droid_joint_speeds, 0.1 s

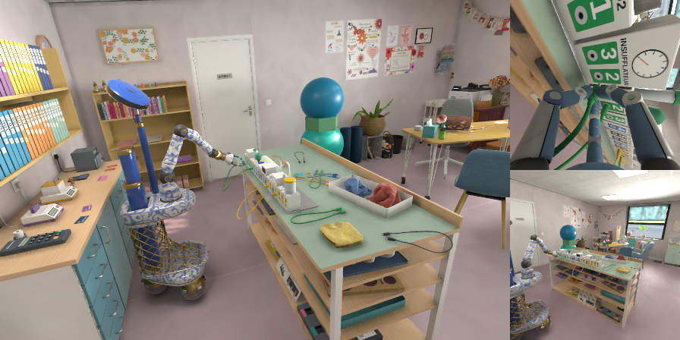R joints -11 21 13 120 55 -35 2, 640 121 922, 88 -10 -47, 28 -69 66, 9, tips 0 -13 145, 9 6 145, -13 7 146. Torso joints 405. Base. Camera 255 -1925 1660, 21 91 -36, 96 -26 -8

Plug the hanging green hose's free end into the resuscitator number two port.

[0.00, 0.05, 0.03, 0.05, -0.10, -0.13, 0.18, 0.86, 0.000, 0.000, 0.000, 0.000, 0.000, 0.000, 0.000, 0.000, 0.000, 0.000, 0.000, 0.000, 0.00]
